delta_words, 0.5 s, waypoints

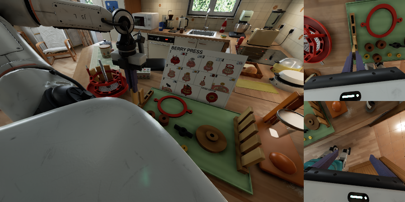R 369 124 -181, 0 100 0, 53 0 -85, 128. L -88 306 400, 0 100 0, 91 0 -42, 11. Base. Head 58 44. Camera 471, 0 69 72, 100 0 0

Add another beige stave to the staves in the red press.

R right 0 L left 83 up 79 away 77 ccw 32 close 11 B500500500 E499500
